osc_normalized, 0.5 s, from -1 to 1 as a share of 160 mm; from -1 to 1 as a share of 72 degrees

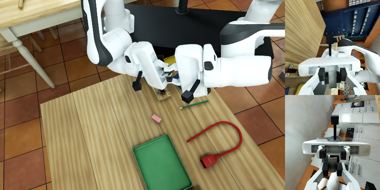R 527 -27 223, 35 86 38, 14 35 -93, 16. L 554 -14 230, 1 -96 -26, -13 -26 96, 30. Camera 936 -2 737, -50 -14 -86, -19 98 -6

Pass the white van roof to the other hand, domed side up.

[-0.053, -0.083, -0.073, -0.181, -0.014, -0.021, 0.69, -0.008, 0.155, 0.036, 0.013, -0.010, 0.007, 0.24]
